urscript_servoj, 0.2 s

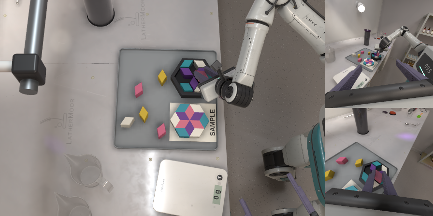R joints 118 42 -119 119 -104 103 137, 455 -328 999, 27 -60 -75, -91 -41 0, 25. L joints 40 42 4 135 -73 83 16, 345 96 1184, 23 -91 -36, -88 -35 33, 128. Torso joints 349. Camera 635 259 2414, -3 -32 -95, -100 8 0
servoj([2.0632, 0.7350, -2.0724, 2.0837, -1.8154, 1.7975, 2.3916]) # right
rq_move(204) # right
servoj([0.7018, 0.7367, 0.0669, 2.3501, -1.2711, 1.4463, 0.2879]) # left
rq_move(0) # left
set_torso([0.349])

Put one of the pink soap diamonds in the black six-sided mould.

servoj([2.0419, 0.7271, -2.0888, 2.0858, -1.8344, 1.7803, 2.4134]) # right
rq_move(214) # right
servoj([0.7000, 0.7364, 0.0670, 2.3499, -1.2717, 1.4462, 0.2865]) # left
